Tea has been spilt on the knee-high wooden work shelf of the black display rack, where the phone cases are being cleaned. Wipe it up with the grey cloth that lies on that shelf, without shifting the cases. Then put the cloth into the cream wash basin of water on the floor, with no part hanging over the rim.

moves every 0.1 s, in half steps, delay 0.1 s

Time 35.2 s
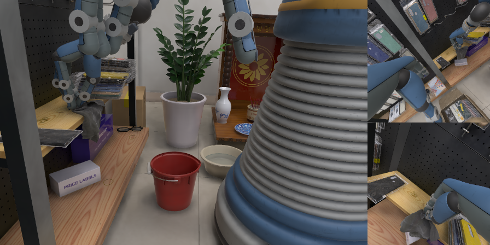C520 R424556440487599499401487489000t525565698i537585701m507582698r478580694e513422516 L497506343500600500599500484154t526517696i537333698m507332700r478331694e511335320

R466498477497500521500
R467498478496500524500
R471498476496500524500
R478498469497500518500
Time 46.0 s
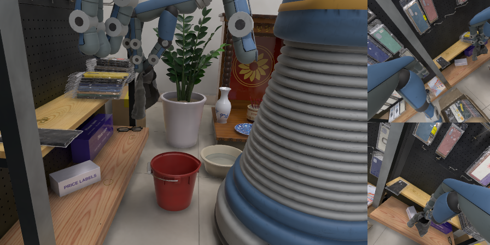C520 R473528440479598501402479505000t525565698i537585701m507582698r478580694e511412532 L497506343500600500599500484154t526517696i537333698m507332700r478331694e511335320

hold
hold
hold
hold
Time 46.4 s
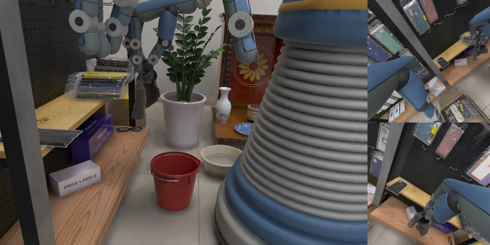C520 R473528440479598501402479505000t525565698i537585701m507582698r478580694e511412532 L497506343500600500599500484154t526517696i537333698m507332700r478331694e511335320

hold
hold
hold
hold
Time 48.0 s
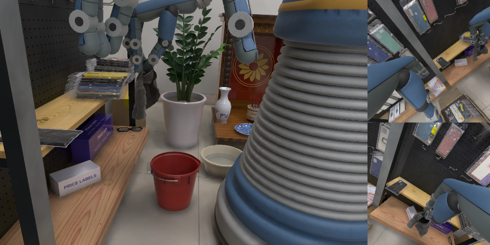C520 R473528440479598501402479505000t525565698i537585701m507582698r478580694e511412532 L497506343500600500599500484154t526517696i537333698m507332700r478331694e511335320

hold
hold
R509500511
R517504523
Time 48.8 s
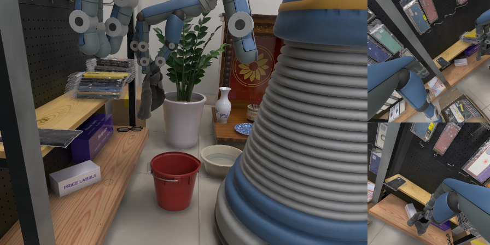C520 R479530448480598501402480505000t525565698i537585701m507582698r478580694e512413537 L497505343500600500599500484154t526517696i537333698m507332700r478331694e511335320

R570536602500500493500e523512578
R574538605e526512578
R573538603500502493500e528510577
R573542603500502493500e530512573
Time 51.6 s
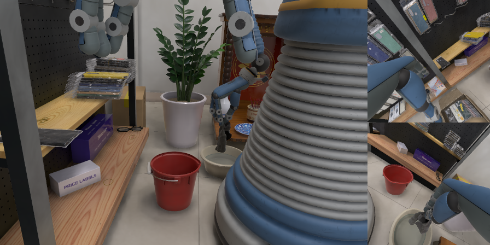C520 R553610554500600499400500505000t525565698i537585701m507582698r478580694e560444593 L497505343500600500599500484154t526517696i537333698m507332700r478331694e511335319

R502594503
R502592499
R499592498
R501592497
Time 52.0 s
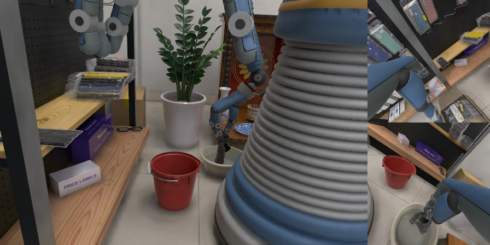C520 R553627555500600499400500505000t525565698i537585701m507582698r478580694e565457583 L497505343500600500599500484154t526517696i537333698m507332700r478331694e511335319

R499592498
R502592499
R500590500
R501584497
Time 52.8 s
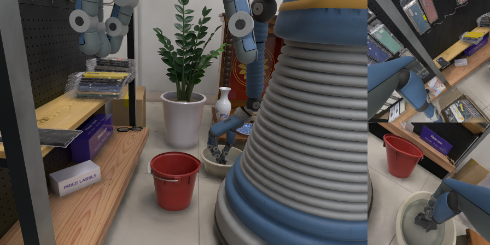C520 R553656555501600499400501505000t525565698i537585701m507582698r478580694e584482557 L497505343500600500599500484154t526517696i537333698m507332700r478331694e511335319

hold
hold
hold
hold
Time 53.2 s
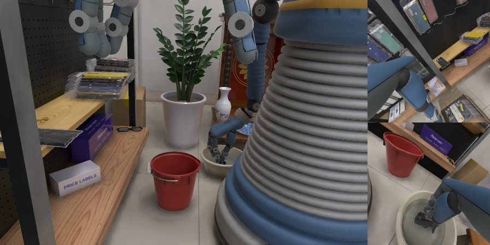C520 R553656555500600500400500505000t525565698i537585701m507582698r478580694e586483555 L497506343500600500599500484154t526517696i537333698m507332700r478331694e511335319

R500500500
R499500498
R497500499
hold
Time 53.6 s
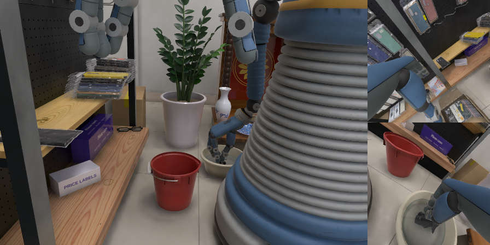C520 R553657555500600500400500505000t525565698i537585701m507582698r478580694e586484554 L497506343500600500599500484154t526517696i537333698m507332700r478331694e511335319

hold
hold
hold
Rt504525490i499482493m501498498r499505500
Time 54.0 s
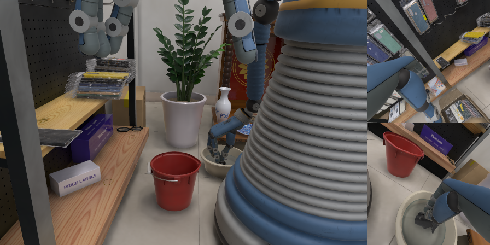C520 R553657555500600500400500505000t525565698i537585701m507582698r478580694e586484554 L497506343500600500599500484154t526517696i537333698m507332700r478331694e511335319

Rt503499497i500505498m500516501r499516501
Rt501472501i500528499m500530502r500532501
Rt502468502i500534499m500535502r500537501
Rt500465501i500530499r501524499
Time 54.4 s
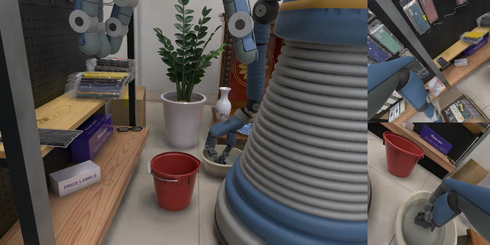C520 R553657555500600501400500505022t526553697i537600700m507603700r478603695e586484554 L497506343500600500599500484154t526517696i537333698m507332700r478331694e511335319

Rt500484500i500513499r500511499
Rr500502499
hold
R500498500r500502499
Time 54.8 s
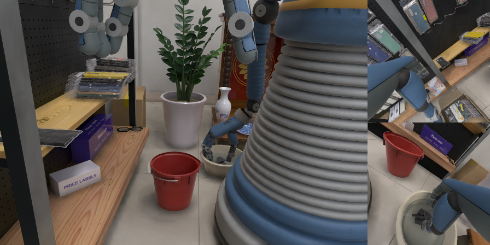C520 R553657555500600501400500505065t526529698i537620699m507620700r478620694e586484554 L497506343500600500599500484154t526517696i537333698m507332700r478331694e511335319

hold
Rr500502500
hold
hold
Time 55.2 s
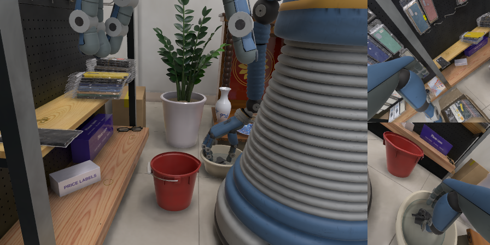C520 R553657555500600501400500505065t526529698i537620699m507620700r478621693e586484554 L497506343500600500599500484154t526517696i537333698m507332700r478331694e511335319

hold
hold
hold
hold
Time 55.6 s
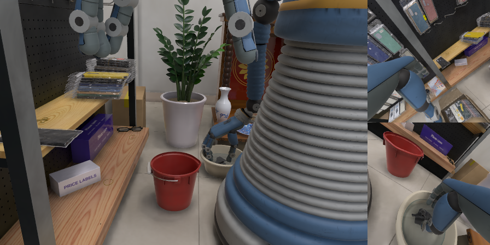C520 R553657555500600501400500505065t526529698i537620699m507620700r478621693e586484554 L497506343500600500599500484154t526517696i537333698m507332700r478331694e511335319

hold
R501490502
R501478502
R500456504e452460562
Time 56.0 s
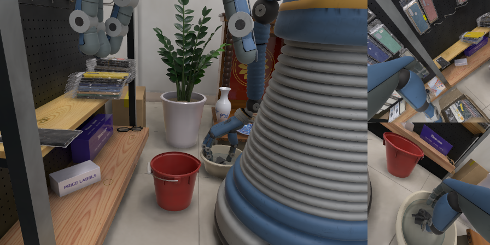C520 R553656555500600501400500505065t526529698i537620699m507620700r478622694e586484555 L497506343500600500599500484154t526517696i537333698m507332700r478331694e511335319

R502432506e437440583
R502410506r500499500
R502396506
R503392508
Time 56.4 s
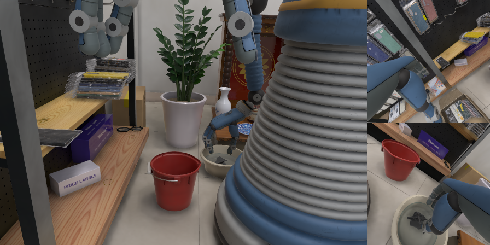C520 R553644556499600502400499506065t526529698i537620699m507620700r478621694e576475567 L497505343500600500599500484154t526517696i537333698m507332700r478331694e511335319

R503390508
R503394508e459412581
R503398508
R502416506
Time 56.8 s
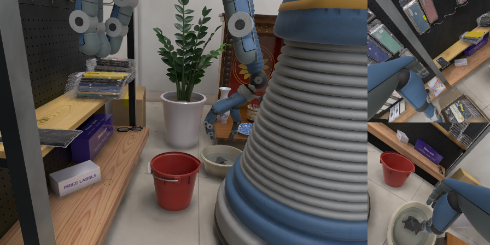C520 R553625558499600502400499505065t526529698i537620699m507620700r478621694e566459582 L497506343500600500599500484154t526517696i537333698m507332700r478331694e511335319

R502436503
R503462501
R503480501
hold
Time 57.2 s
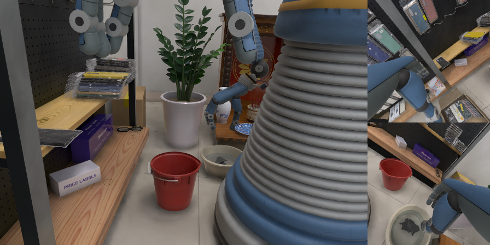C520 R553614558500600501400499505065t526529698i537620699m507620700r478621694e563449590 L497505343500600500599500484154t526517696i537333698m507332700r478331694e511335319

hold
hold
hold
hold
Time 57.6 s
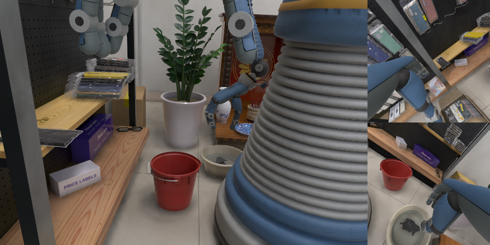C520 R554614558500600501400500505065t526529698i537620699m507620700r478621694e563449591 L497505343500600500599500484154t526517696i537333698m507332700r478331694e511335319

hold
hold
hold
hold
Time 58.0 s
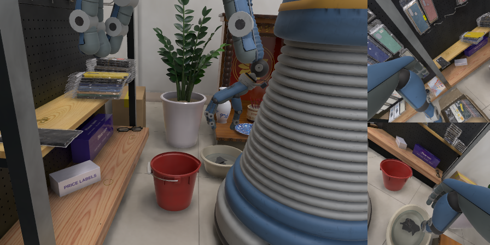C520 R554614558500600500400500505065t526529698i537620699m507620700r478621694e563449591 L497505343500600500599500484154t526517696i537333698m507332700r478331694e511335319

hold
hold
hold
hold
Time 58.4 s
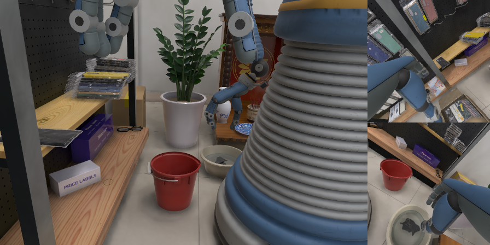C520 R554614558500600500400500505065t526529698i537620699m507620700r478621694e563449591 L497505343500600500599500484154t526517696i537333698m507332700r478331694e511335319

hold
hold
hold
hold
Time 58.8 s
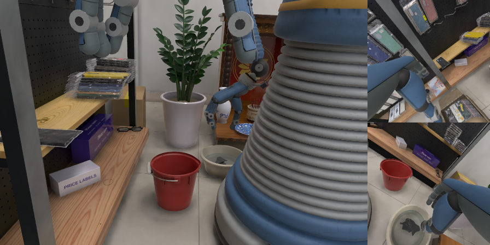C520 R554614558500600500400500505065t526529698i537620699m507620700r478621694e563449591 L497505343500600500599500484154t526517696i537333698m507332700r478331694e511335319

done
